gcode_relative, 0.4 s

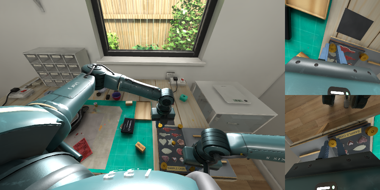R 313 -78 53, -1 -1 -100, -32 95 -1, 24. L 440 104 51, 0 2 -100, 50 -86 -2, 23. Base. Head 28 40. Camera 105 39 545, 68 36 -64, 46 -89 0

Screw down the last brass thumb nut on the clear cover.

T1 G91 G1 X-0.3 Y0.2 Z0.0 A0.1 B-0.7 C-45.5 S16.1
T2 G91 G1 X0.0 Y-0.1 Z0.0 A-0.3 B0.8 C-45.6 S13.5
